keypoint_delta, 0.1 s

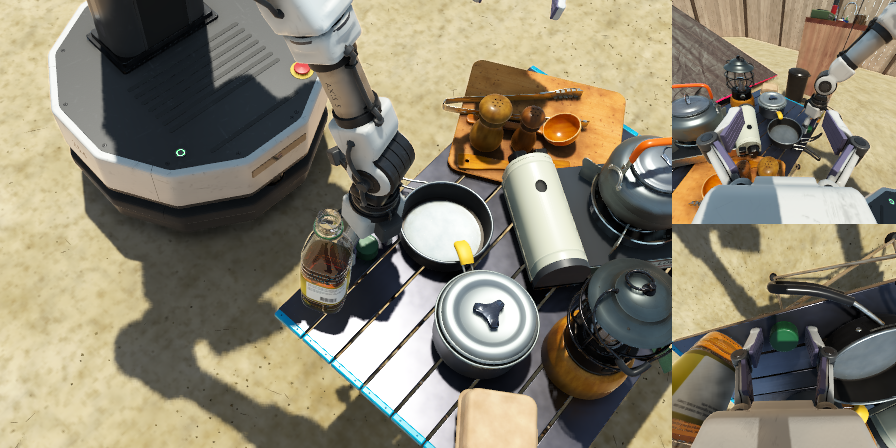R 82 969 519, 0 100 -1, 83 1 55, 54. L 270 703 744, -17 7 -98, -98 -10 17, 96. Camera 1395, 3 87 50, 100 -4 0

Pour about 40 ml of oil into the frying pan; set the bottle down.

R500495500500501499500501499 L500500500500500500500500500
